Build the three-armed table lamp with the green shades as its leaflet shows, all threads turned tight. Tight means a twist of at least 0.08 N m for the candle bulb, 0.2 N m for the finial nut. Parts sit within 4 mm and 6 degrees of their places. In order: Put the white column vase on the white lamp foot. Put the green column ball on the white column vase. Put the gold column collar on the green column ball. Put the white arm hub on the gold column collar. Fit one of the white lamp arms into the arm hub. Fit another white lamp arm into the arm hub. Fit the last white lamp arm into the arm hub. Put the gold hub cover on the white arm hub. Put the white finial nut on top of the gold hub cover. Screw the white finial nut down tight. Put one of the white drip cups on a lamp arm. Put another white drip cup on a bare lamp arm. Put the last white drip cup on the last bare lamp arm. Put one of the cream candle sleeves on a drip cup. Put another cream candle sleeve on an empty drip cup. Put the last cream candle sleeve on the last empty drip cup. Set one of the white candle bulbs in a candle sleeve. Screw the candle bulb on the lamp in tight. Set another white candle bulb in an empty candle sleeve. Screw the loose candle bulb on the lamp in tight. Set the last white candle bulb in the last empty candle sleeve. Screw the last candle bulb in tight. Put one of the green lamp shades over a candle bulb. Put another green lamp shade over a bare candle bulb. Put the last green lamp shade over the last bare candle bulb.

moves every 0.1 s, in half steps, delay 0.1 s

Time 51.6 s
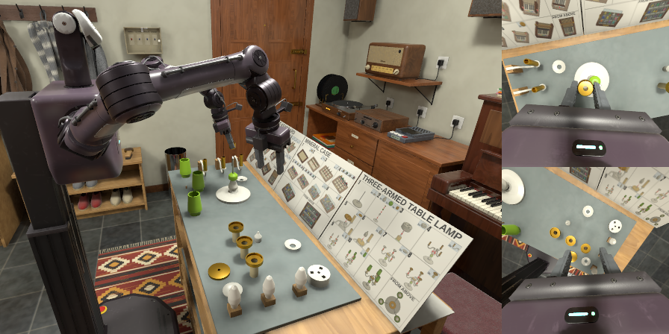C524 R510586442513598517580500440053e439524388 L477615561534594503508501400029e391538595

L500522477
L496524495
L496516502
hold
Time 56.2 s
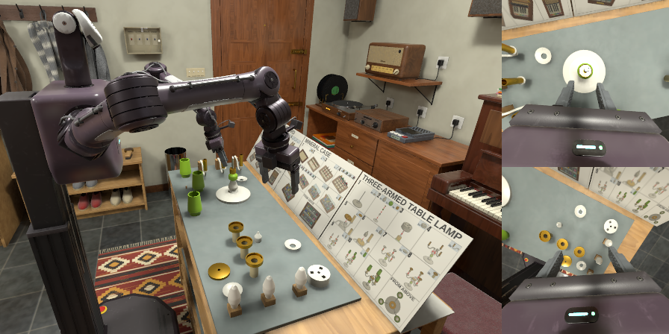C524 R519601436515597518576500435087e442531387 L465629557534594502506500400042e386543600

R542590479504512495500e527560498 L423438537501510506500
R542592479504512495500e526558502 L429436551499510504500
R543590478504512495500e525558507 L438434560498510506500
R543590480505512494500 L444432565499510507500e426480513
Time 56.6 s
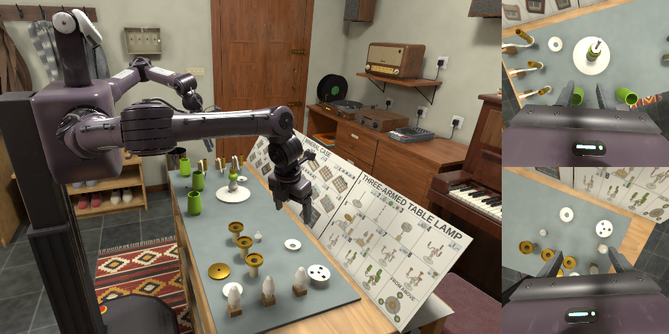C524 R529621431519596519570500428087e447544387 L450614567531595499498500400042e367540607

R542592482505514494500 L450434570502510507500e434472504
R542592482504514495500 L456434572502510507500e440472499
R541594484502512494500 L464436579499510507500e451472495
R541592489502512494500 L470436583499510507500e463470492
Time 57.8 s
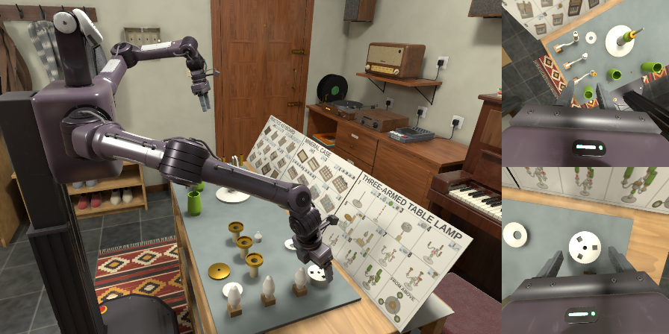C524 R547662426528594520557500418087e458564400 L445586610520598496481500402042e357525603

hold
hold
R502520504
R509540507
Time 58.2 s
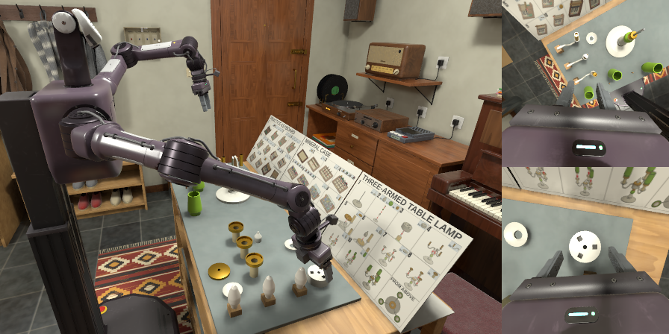C524 R547663426529594520556500417087e458565401 L444585610521598496481500402042e357525603

R511544509
R508536509
R502520504
hold
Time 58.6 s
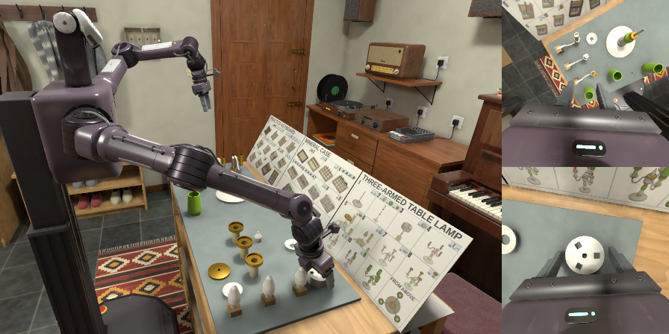C524 R549670428528594519556500417087e460571408 L445586610521598496481500402042e357525603

R497498500
R497500500500500500460
R497500500500500500460
R497500500500500500460
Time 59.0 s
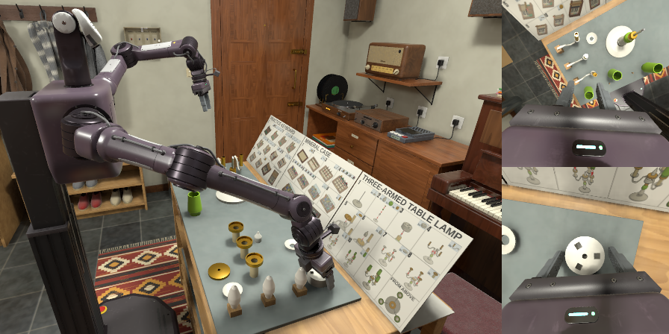C524 R549670428528594520556500417085e460571408 L445585610521598496481500402042e357525603

R497500500500500500460
R497500500500500500460
R496500499500500500490
R496498502500500500490
R491484508500500500490
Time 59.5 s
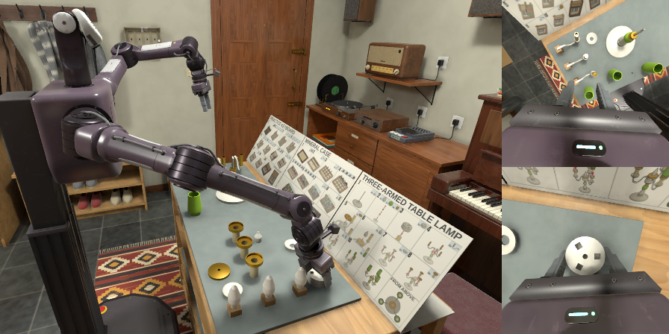C524 R549670428528594520556500417067e460571408 L445586610521598496481500402042e357525603

R484470523500498500500
R473460545498496499500
R460456565500492500500
R455454577500488500500
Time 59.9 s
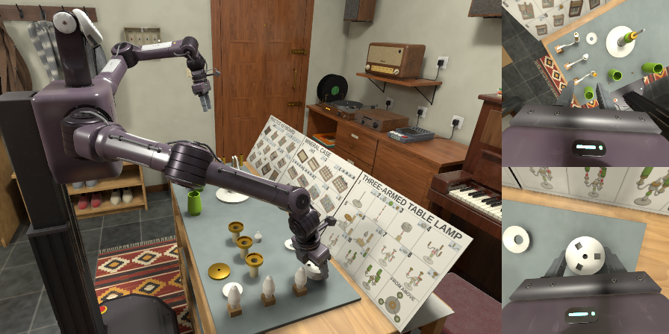C524 R545664435528594520558500419067e459564402 L445585610521598496481500402042e356525603

R453458583500486500500
R452460587500486500500e502472504
R451462586502486501500e504474511
R451462586502484501500e506474515
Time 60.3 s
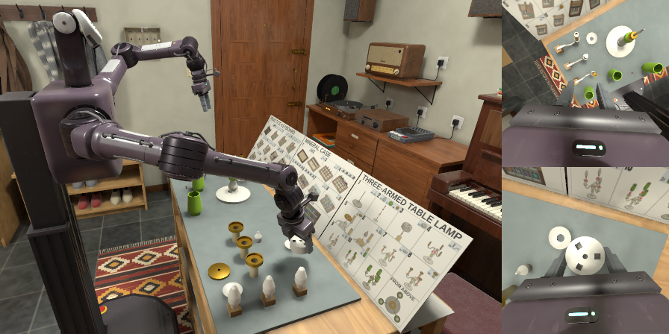C524 R535655454526594522566499425067e458559401 L445586610521598496481500402042e357526603

R451462586500484500500
R449464585500486500500
R451462586500486500500
R451464586500486500500
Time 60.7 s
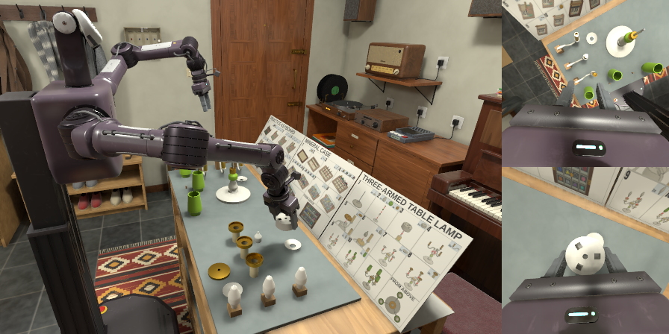C524 R524646472523594525574500433067e460555405 L445586610521598496481500402042e357526603

R451464586500486500500e512480540
R451466586500486500500e513478548
R451464586500484500500e512480550
R451464586502484501500e511482551
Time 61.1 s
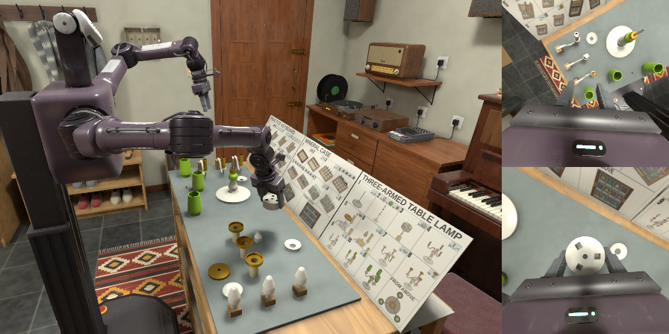C524 R514638492520594527581499442067e462550413 L445586610521598496481500402042e357526603

R450466583502486501500e510484556
R449466585501486498500e507482559
R449468585500486500500e505482562
R449466585500486500500e503484568
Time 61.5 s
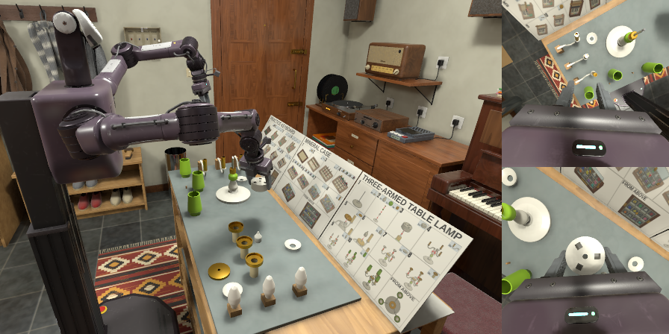C524 R503631511517594529587499451067e463547425 L445586610521598496481500402042e356526603

R451466586500486500500e499484570
R450468583500486500500e496486570
R450468583503486500500e492484572
R450470583503486500500e488484574
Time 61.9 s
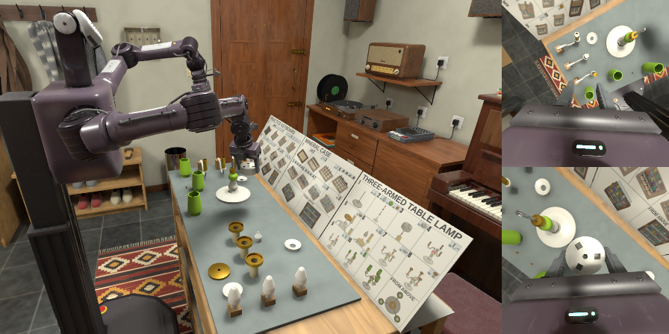C524 R492624531513594531592500461067e463543440 L445586610521598496481500402042e356526603

R450472583500484500500e483488580
R452472582500486500500e477488581
R454478578501488498500e474490576
R463488560
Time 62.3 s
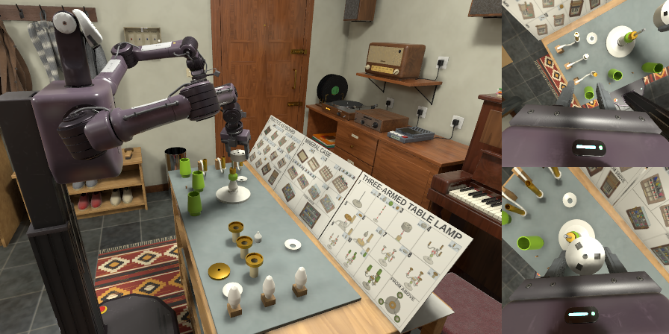C524 R481618550510594532596500471067e458541457 L445586610521598496481500402042e357526603

R474498540
R486510517502500501500
R496518502
R501514496
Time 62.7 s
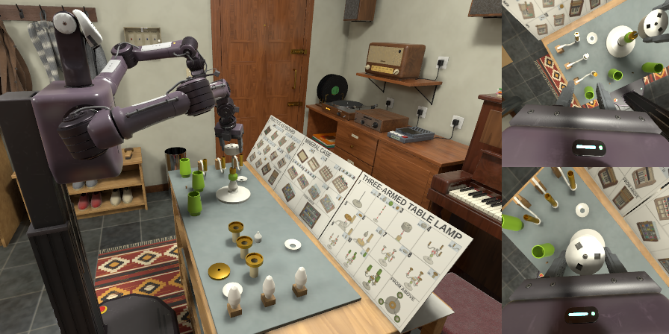C524 R477618558509594533596500473067e456542462 L445586610521598496481500402042e357525603

hold
R497500498
hold
L497500498
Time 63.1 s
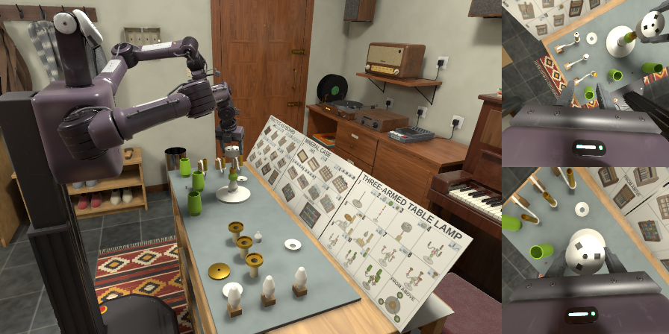C524 R477620558509594533596500473067e456543462 L445586610521598496481500402042e357526603

hold
R499500494
R499500492
hold
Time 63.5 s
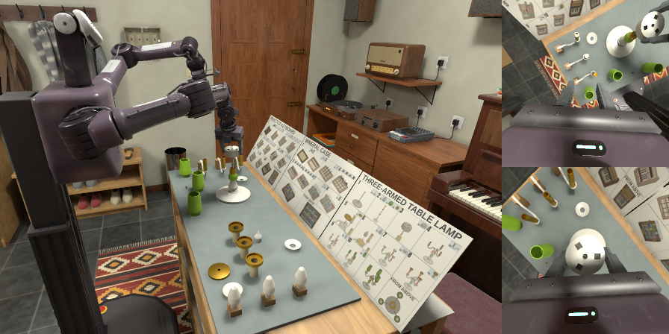C524 R477620558509594533596500473067e456543462 L445586610521598496481500402042e357526603

hold
hold
R500502497
R501506496
R501508496
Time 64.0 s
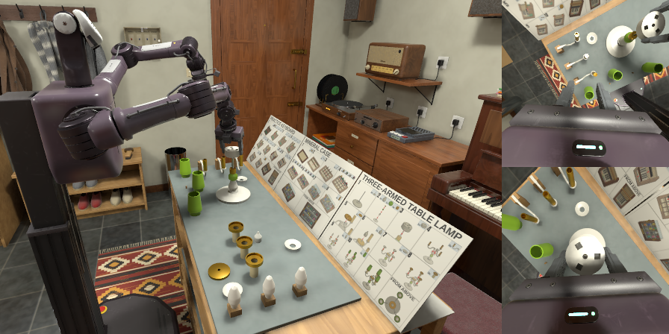C524 R477620558509594533596500473067e457543462 L445586610521598496481500402042e357526603

R500508497
R498508496
R498510496
R498508496
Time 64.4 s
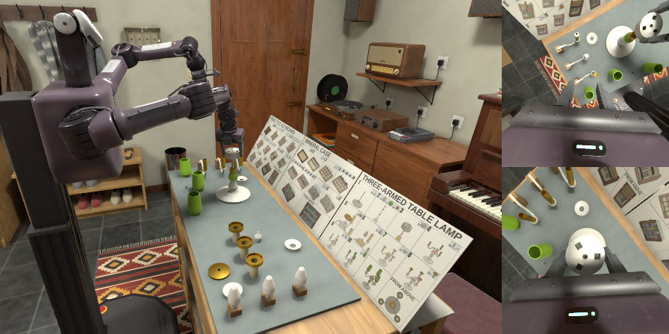C524 R477622558509594533596500473067e457544462 L445586610521598496481500402042e357526603

hold
hold
hold
R498518496
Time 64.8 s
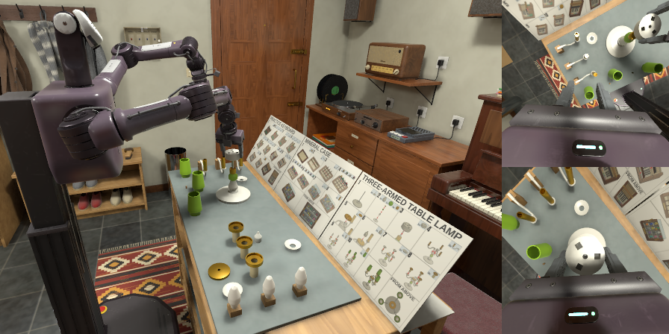C524 R477623558509594533596500473067e457545462 L445586610521598496481500402042e357526603

R500536497
R500546497
R498544496
R498534496
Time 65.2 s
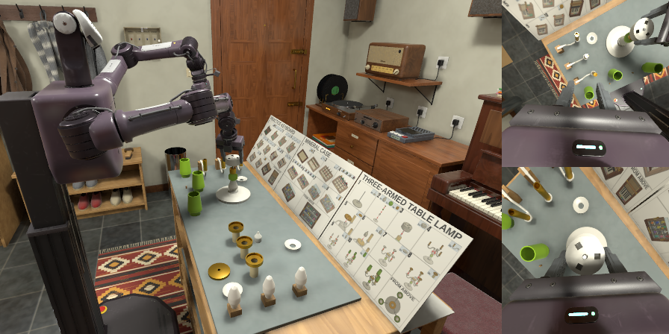C524 R477632558509594533596500473067e458550463 L445586610521598496481500402042e357526603

R497522498501500498513e497506510
R497512498
R498502496500500500500
R498502496
